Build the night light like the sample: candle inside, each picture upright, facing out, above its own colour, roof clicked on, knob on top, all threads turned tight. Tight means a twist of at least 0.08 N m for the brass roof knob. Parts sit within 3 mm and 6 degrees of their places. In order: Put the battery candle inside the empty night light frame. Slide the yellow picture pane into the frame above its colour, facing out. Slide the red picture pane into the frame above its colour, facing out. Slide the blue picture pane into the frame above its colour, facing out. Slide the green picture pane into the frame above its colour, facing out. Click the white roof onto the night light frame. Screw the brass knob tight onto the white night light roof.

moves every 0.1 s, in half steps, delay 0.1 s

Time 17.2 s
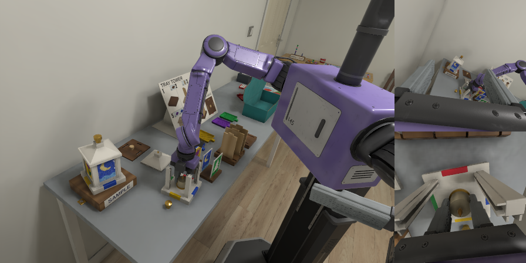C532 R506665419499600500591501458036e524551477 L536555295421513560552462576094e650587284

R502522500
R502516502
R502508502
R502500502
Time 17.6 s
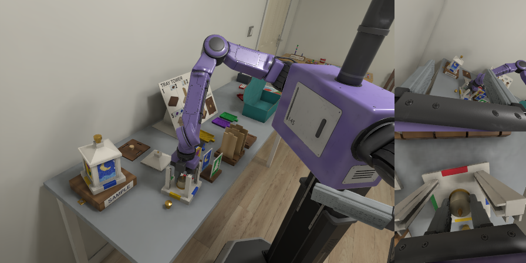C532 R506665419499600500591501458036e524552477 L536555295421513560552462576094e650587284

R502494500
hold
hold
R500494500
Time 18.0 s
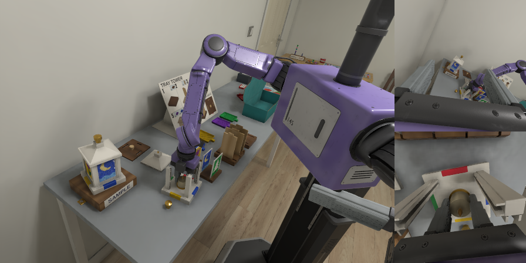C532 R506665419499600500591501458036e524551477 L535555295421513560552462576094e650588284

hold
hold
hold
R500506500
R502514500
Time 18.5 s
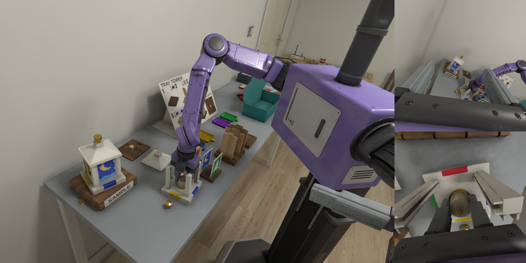C532 R506664419499600500591501458036e524551477 L536555295421513560552462576094e650587284

hold
hold
R502506500
R502502500500500500513
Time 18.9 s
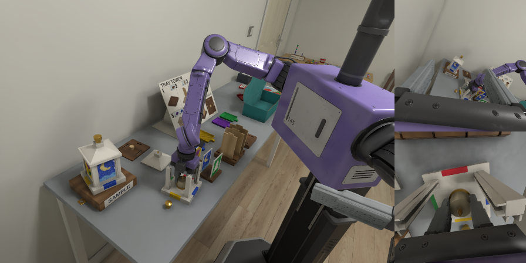C532 R506665419499600500591501458036e524551476 L536555295421513560552462576094e650587284

hold
R502500502
hold
R502496502
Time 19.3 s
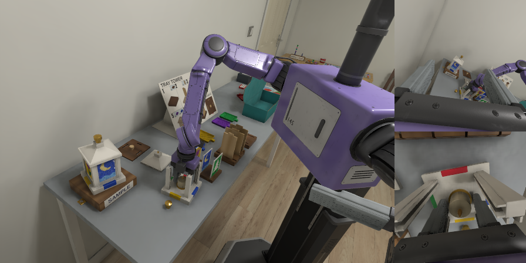C532 R506665419499600500591501458049e524551476 L536555295421513560552462576094e650588284

R502480500e504492512
R500458500
R498418500
R500384500500500498481e526434534
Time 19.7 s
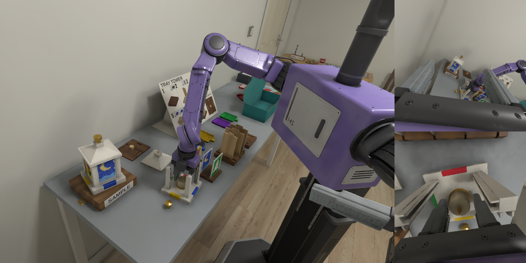C532 R507662419499600500591501458049e524549478 L536555295421513560552462576094e650588284

R502366502e533428542
R504370512502500498500e537432547
R513396542508504496500e539442551
R523426580514510492500e543452557
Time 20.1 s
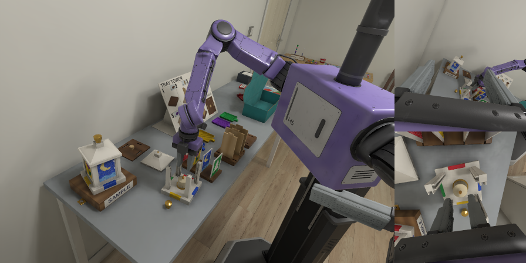C532 R507642419499600500591501458030e529538484 L536555295421513560552462576094e650588284

R540468621524516486500e541468561
R552502645530520482500e537482559
R556530641530520480500e525496546
R548542621526518482500e514506534
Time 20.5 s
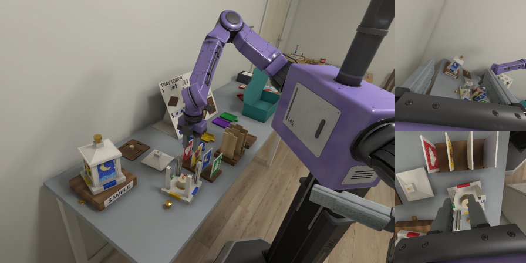C532 R512633436505599510587501451030e537531495 L536555295421513560552462576094e650588284

R537542587518512488500
R523534554
R514522528
hold
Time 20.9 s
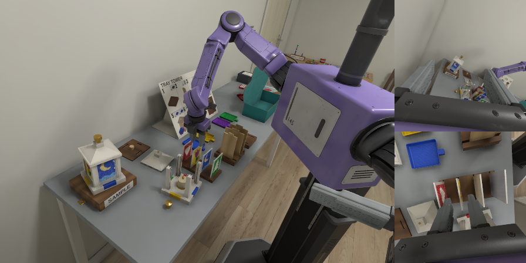C532 R519640453514597521583500444030e539533500 L536555295421513560552462576094e650587284

hold
hold
hold
R500512504
R502524508
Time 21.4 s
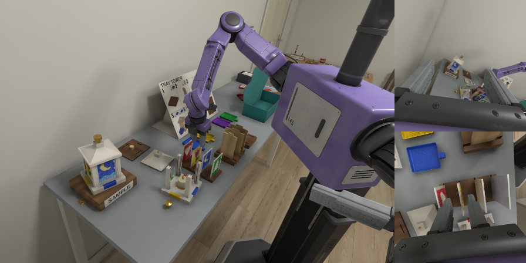C532 R520641455514597522583500444030e539533500 L536555295421513560552462576094e650587284

R504542510
R504550508
R502546504e482530494
R500536502
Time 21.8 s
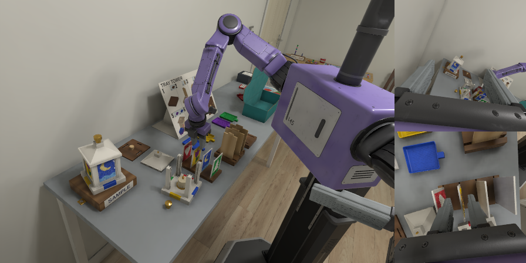C532 R520647456514597522583500444030e537536500 L536555295421513560552462576094e650587284

R500520500
hold
hold
R500500500500500500470
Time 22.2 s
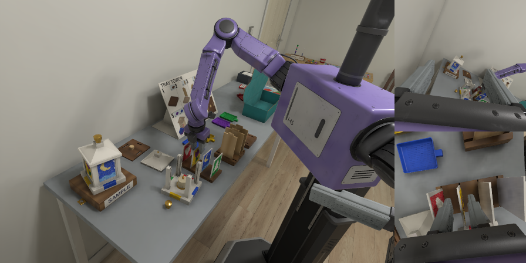C532 R520651456514597522583500444030e535539499 L536555295421513560552462576094e650587284

hold
hold
hold
R500502500
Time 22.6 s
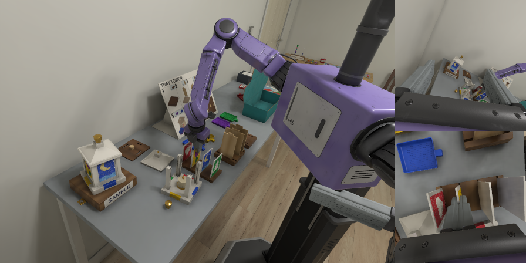C532 R520651456514597522583500444003e535539499 L536555295421513560552462576094e650587284

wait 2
R500484500
R500464500
R500426500
R500394500500502500500e548448529
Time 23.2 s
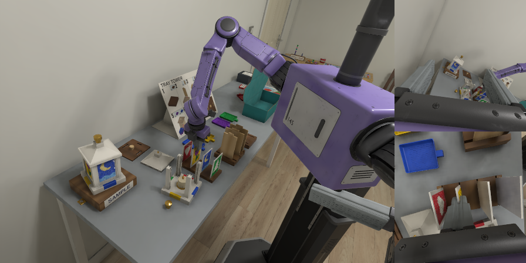C532 R520648456514597521583500444003e536538500 L535555295421513560552462576094e650587284

R498370496500510500500e558440531
R496362490498524500500e560440525
R488372472498550500500e548440501
R477390452498572502500e530442476
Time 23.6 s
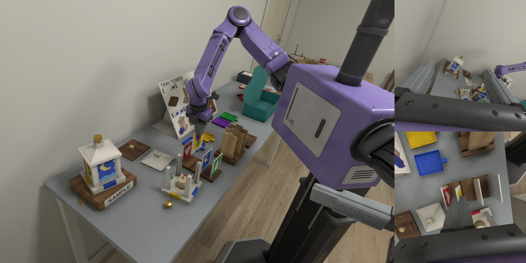C532 R520627455515597519578500438003e545528504 L536555295421513560552462576094e650587284

R465416426498588502500e507450446
R455440403498596504500e489458426
R454470385498598506500e475470410
R454492377498598506500
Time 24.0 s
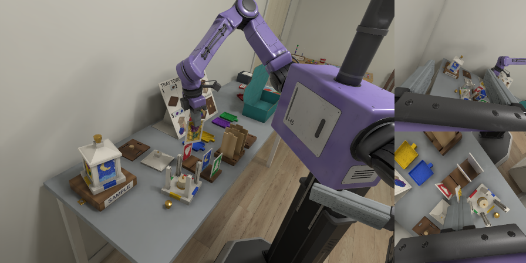C532 R514613442521597509538501407003e548519497 L536555295421513560552462576094e650587284

R456512377498598508500
R460524381498594508500
R465530392498582506500
R471530406498564506500e479510422
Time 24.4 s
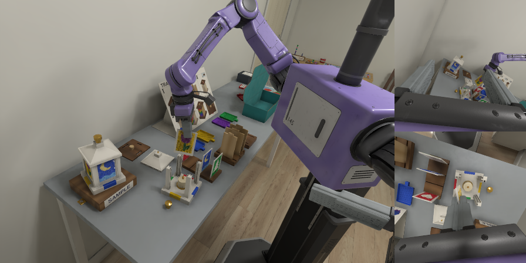C532 R506614422519598498482501402003e543516480 L536555295421513560552462576094e650587284

R479524428498542504500e481514444
R485518450500522502500
hold
R496504490
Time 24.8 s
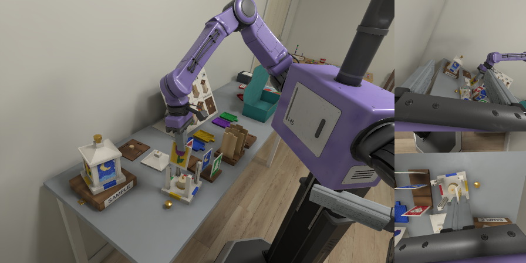C532 R503618410516598493459500409003e539518468 L536555295421513560552462576094e650587284

hold
R500500500
hold
R502502500
R504508498498500500500
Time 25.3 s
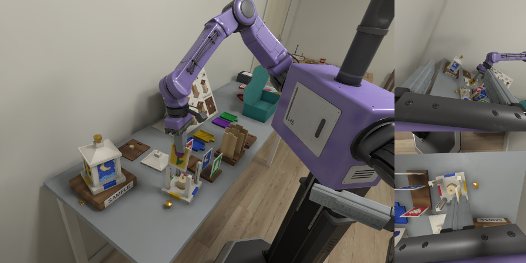C532 R503618409516598493459500409003e539518467 L536555295421513560552462576094e650587284

R508514496496502500500
R510518496
R508520498
R506518498
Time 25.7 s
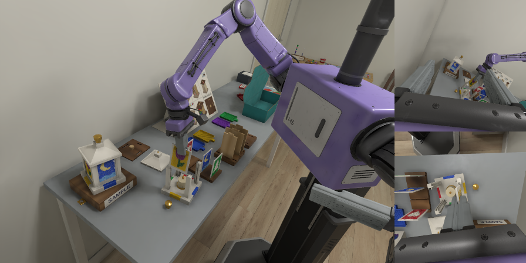C532 R504621408516598491458499409003e538519467 L536555295421513560552462576094e650587284

R506518498
R506516498
R506520498498500498500
R500528500496498492500
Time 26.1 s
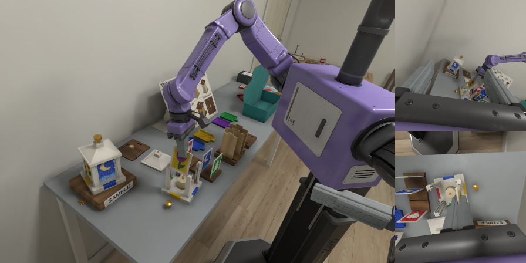C532 R505622408514599492458498409003e538519466 L536555295421513560552462576094e650587284

R494540504494498486500
R490558506492498482500
R488578510494500482500
R488506502500500498500
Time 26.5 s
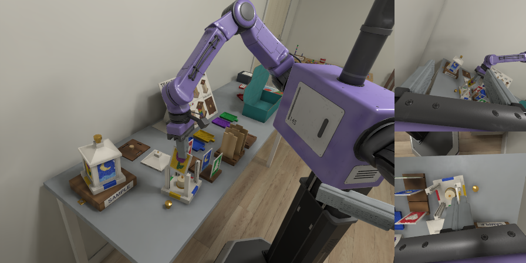C532 R504623408516598490457498410003e537521466 L538555295421512560552462576094e650587284

R488494498
hold
R490488500502502504500
hold
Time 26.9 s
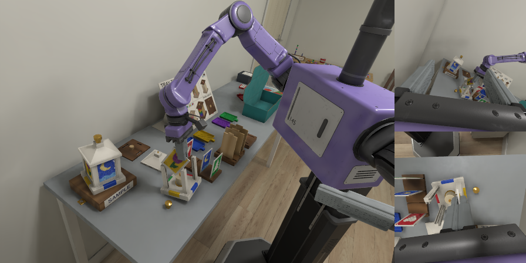C532 R504625408519598489458498409003e535523466 L537555295421513560552462576094e650587284

hold
hold
hold
R502494500
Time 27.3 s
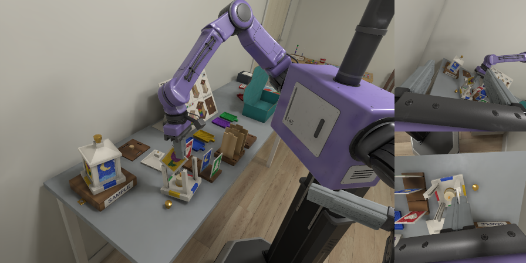C532 R503624408517598490457499410003e537521465 L535555295421513560552462576094e649587284

R498494500
R496494500
R496494500
R498492500
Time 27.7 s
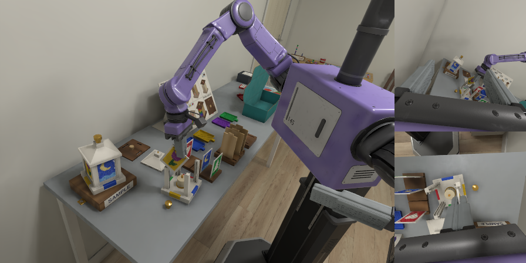C532 R503623408517598490457499410003e537520466 L536555295421513560552462576094e650587284

R500492500
R500492500
R500490500
R500482500498498498500
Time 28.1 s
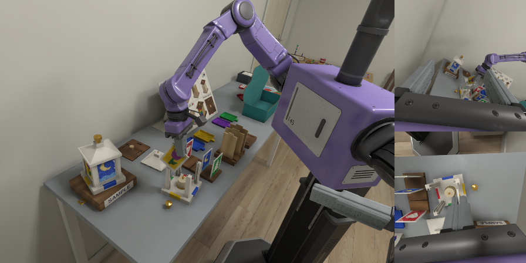C532 R503621408517598490457498410003e538520466 L536555295421513560552462576094e650587284

R504476500496498494500
R506472498492500486500
R508472498488500478500
R510480498484500470500
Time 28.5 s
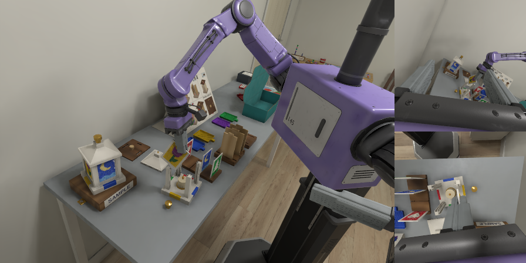C532 R504617407521597488458498409003e538519468 L536555295421513560552462576094e650587284

R510488498482498466500
R510500498482498464500
R508504500482498466500
R506506500486500472500
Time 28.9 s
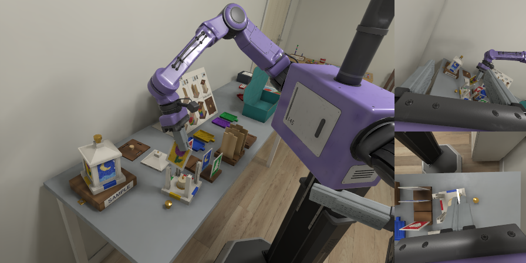C532 R505615407540589479458497409003e534525473 L536555295421513560552462576094e650587284

R502506500490500480500
R502506500
hold
hold
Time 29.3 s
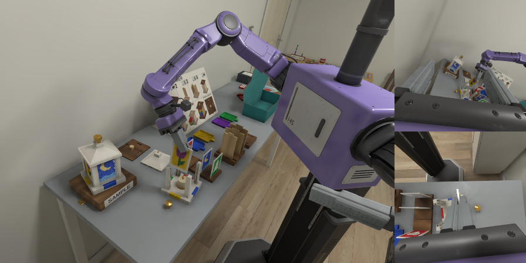C532 R506617407550583474458497409003e530531474 L536555295421513560552462576094e650587284

hold
hold
R498502500502500498500
R498506500
R498510500502500496500
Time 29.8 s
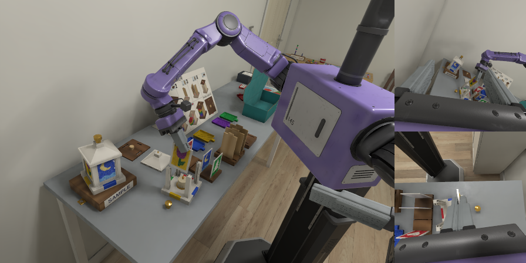C532 R506617407550583474458498409003e530532474 L536555295421513560552462576094e650587284

R500512500e494512502
R504514500
R506514498
R506514498
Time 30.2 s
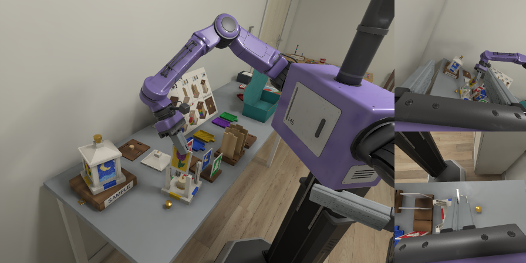C532 R506619407551582475458499409003e529533474 L536555295421513560552462576094e650587284

R504516498
R498520502498500496500
R494528504496500490500
R490540506494500486500
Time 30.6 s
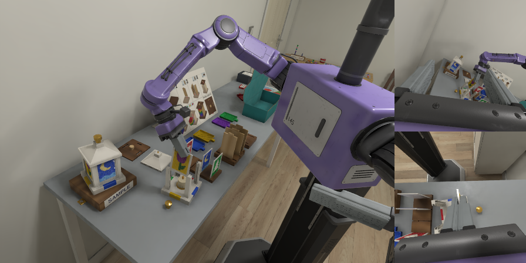C532 R506622407552582475458499409003e529535473 L536555295421513560552462576094e650587284

R490552504494500488500
R494568502
R498580502
R500584500
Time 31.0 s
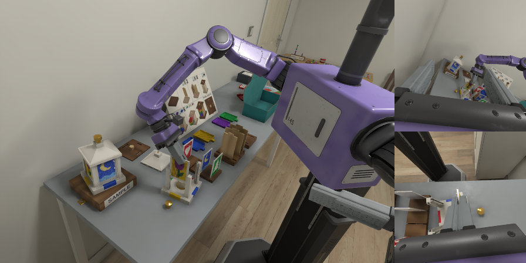C532 R505631407557577472458499409003e525543472 L536555295421513560552462576094e650587284

R500578500500500500500
R500562500
R500544502
R500524500
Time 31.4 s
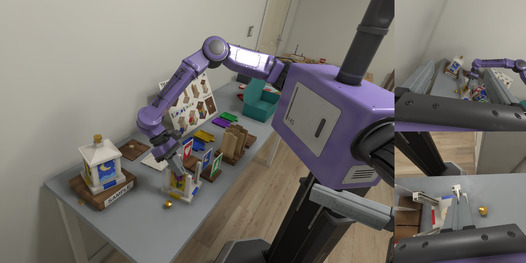C532 R505644407557577472458499409003e523551469 L536555295421513560552462576094e650587284

R500510500
hold
hold
hold
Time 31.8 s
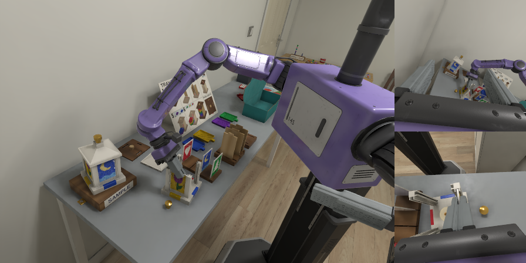C532 R505645407557577472458499409003e523553468 L536555295421513560552462576094e650587284

R500504502500500500513
hold
hold
hold
R500496500
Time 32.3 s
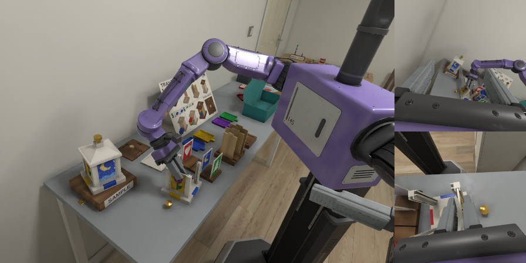C532 R505646408557577473458499409016e523553468 L536555295421513560552462576094e650587284

R500482500e502494512
R500464500500500500514
R496430506500496502500
R494404514502486506500
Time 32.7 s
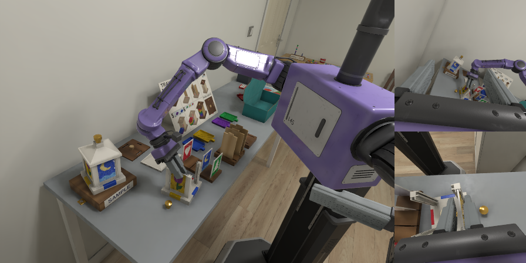C532 R505644408557577472458499409030e523552469 L536555295421513560552462576094e650587284

R485388538506464516500
R481390566508442526500
R477408596508424536500
R478432618505416540500e539428553
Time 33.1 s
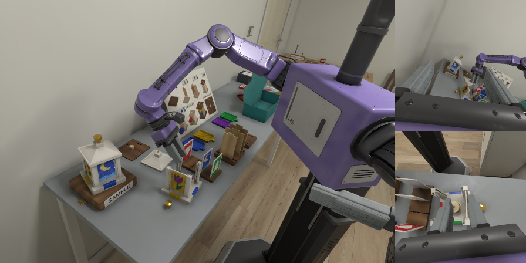C532 R503627413554582483473498404030e526540472 L536555295421513560552462576094e650587284

R488466634501412542500e543444583
R498496640495412540500e547464609
R512528636489412540500e552486629
R522550626485412538500e556512641
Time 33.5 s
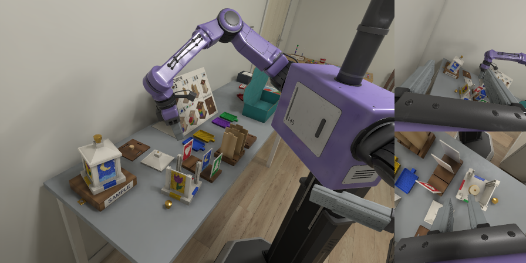C532 R500619434535594507523498403030e533529484 L536555295421513560552462576094e650587284

R531570608482414536500e560538645
R535578590478418532500e564562641
R535580570480432524500e560572621
R531576554484448518500
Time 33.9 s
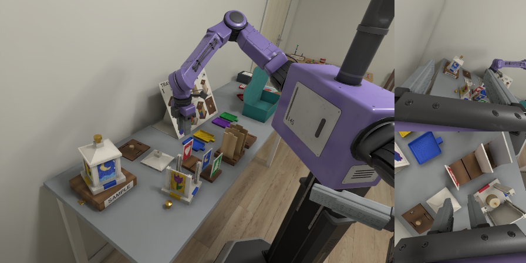C532 R504629453509599507567499426030e543534508 L536555295421513560552462576094e650587284

R522560536490470510500
R514544522494484506500
R506524510
R504512504
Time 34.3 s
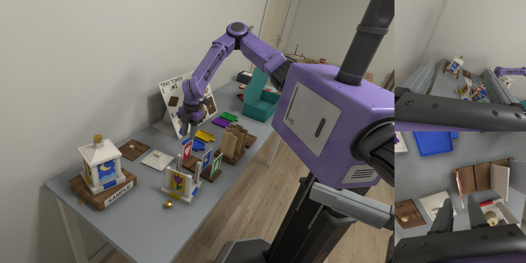C532 R509640461500600500583500444030e551544521 L536555295421513560552462576094e650587284

hold
hold
hold
R498512502
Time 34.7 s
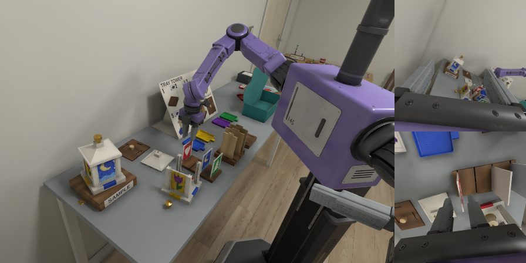C532 R509641462500600500583500445030e551545521 L536555295421513560552462576094e650587284

R496524502500502500500
R496540502
R498548502
R498546500
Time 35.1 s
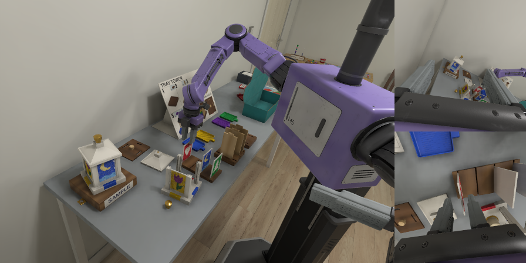C532 R509646462500600500583500444030e549545520 L536555295421513560552462576094e650587284

R500536500
R500520500500500500500
hold
hold
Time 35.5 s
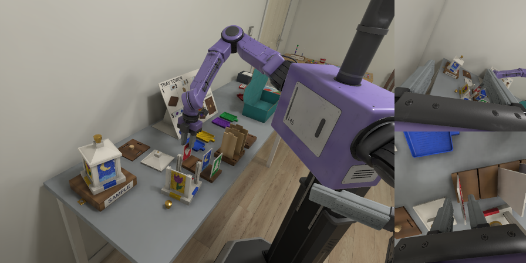C532 R509652462500600500583500444030e546547518 L536555295421513560552462576094e650587284

R500500500500500500470
hold
hold
hold
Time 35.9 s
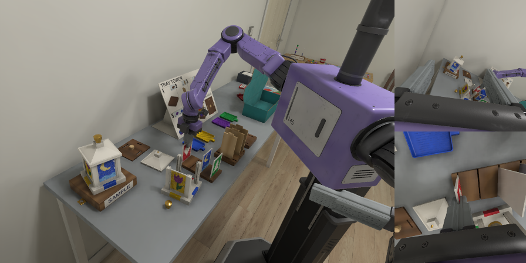C532 R509652462500600500583500444003e546547518 L536555295421513560552462576094e650587284

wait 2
R500482500e508498506
R500460500e520494516
R498428498500496500500e530484520
R500408494500488500500e534476518
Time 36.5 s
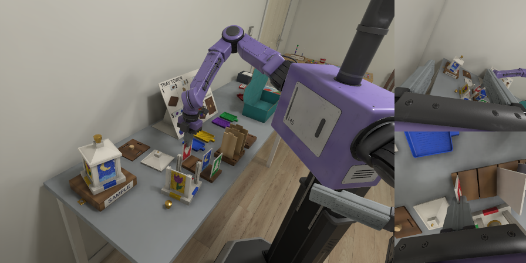C532 R509649462500600500583500444003e547547519 L536555295421513560552462576094e650587284

R500406484500466500500e526478512
R500418474498442500500
R498430464498418500500
R499438456496406500500
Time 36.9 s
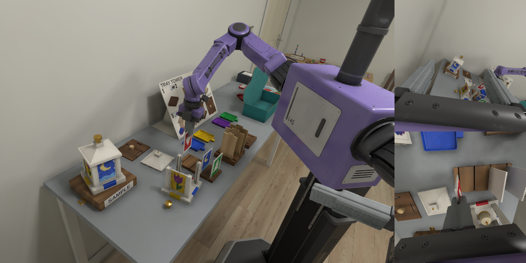C532 R509634460500600499591500458003e552543522 L536555295421513560552462576094e650587284

R499440448496398500500
R501444442494396500500e482490482
R503448436494396500500e476492476
R505456432494396498500e470494470
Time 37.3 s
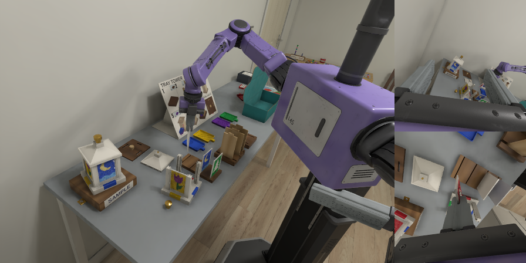C532 R508624451501600497599500515003e551540519 L536555295421513560552462576094e650587284

R505464430494398498500e465490460
R505472428496400496500e459492453
R505482430496410496500
R507494434496424496500
